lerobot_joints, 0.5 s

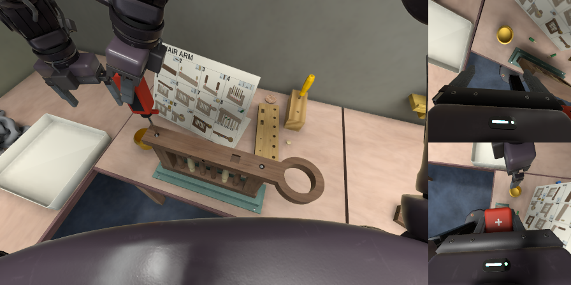R joints 120 8 -87 94 -68 26 106, 413 153 428, 6 42 -91, 99 -15 0, 42. L joints 141 47 -135 103 -79 30 136, 476 295 334, 0 0 -100, 0 -100 0, 110. Torso joints 809. Base. Camera 125 0 684, 51 -2 -86, -4 -100 0
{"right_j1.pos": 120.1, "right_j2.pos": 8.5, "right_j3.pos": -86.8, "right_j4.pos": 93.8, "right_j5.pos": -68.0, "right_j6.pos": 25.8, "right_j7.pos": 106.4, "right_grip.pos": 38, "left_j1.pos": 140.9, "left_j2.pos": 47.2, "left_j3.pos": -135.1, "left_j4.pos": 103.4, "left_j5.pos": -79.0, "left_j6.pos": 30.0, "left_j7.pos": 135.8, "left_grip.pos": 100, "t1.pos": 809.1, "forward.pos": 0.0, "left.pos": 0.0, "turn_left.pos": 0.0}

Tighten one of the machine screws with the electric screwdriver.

{"right_j1.pos": 119.7, "right_j2.pos": 8.6, "right_j3.pos": -87.0, "right_j4.pos": 94.1, "right_j5.pos": -67.8, "right_j6.pos": 25.3, "right_j7.pos": 106.4, "right_grip.pos": 29, "left_j1.pos": 140.8, "left_j2.pos": 47.2, "left_j3.pos": -135.1, "left_j4.pos": 103.3, "left_j5.pos": -79.0, "left_j6.pos": 30.1, "left_j7.pos": 135.7, "left_grip.pos": 100, "t1.pos": 809.2, "forward.pos": 0.1, "left.pos": 0.1, "turn_left.pos": 0.0}
